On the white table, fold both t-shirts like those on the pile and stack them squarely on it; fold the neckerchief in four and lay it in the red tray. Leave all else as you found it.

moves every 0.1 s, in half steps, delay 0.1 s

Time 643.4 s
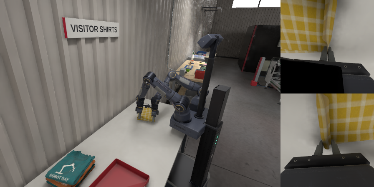C523 R545720584500600500518500598027e587608623 L508717590500600499483499401003e526594550

hold
R501498498500500500491
R501500498
hold
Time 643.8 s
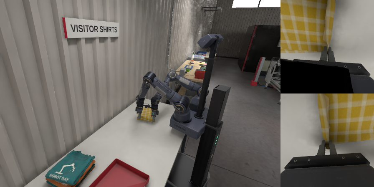C523 R545720584501600500518500598012e587608623 L508717590500600499483499401003e526594550

hold
R503498499499500502494
hold
R503498499500500500494
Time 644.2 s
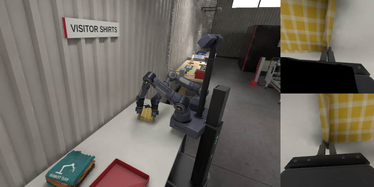C523 R545720584500600500518500598011e587608623 L508717590500600499483499401003e526594550

R502498501500500500494
R503498499500500500495
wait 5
R503496502 L503496502
R502494504 L504494505
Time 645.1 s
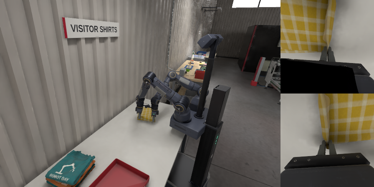C523 R545720584500600500518500598011e587608623 L508717590500600499483499401003e526594550

R502490508500498500500 L502490508500498500500
R503486509e506496516 L502488511
R504482512500498500500e508494520 L504484512500498500500
R504480515500496500500 L504482515
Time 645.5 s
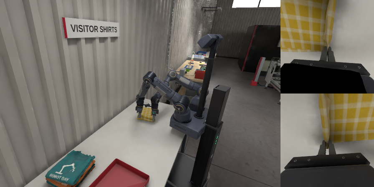C523 R545717586500600500517500599009e588607626 L509715592500600499484499401003e527593550

R505478518 L503480517502496501500
R505476518500496500500 L504480519
R506472521 L504478519500496500500
R504472522502496501500 L506478521500496500500
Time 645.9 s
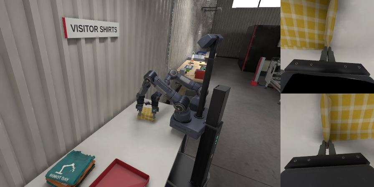C523 R546712590500600500514500599009e591603629 L509711596500600500486500401003e528591551

R506472523 L504476522500496500500
R506472523500496500500 L504476522500496500500
R504472522 L504476522
R504474522500498500500 L504478522
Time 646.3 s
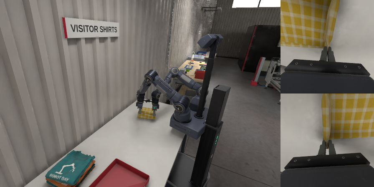C523 R546707595500600500512500599009e595600633 L509707601500600500489500401003e530590552

R506474523 L504476522
R505474525 L504476522
R505472525 L504476522
R505472525 L505478525
